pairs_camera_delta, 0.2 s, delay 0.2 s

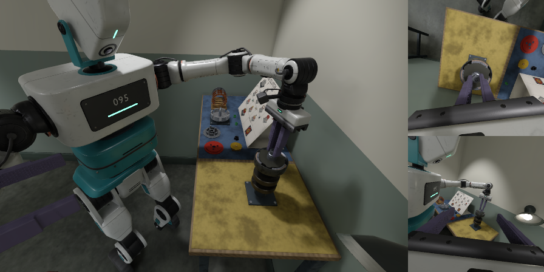R -233 72 306, 76 -33 56, 65 35 -67, 128. L 231 46 618, -2 79 61, -33 -58 75, 21. Base. Camera 649, 1 -79 -61

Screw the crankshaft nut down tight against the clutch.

R: position x=+0 y=+0 z=+0 | L: position x=+1 y=+1 z=+1 rotation rx=-0.8 ry=+42.8 rz=+32.7 grip=-21 | base forward=+0 left=+0 turn_left=+0.0
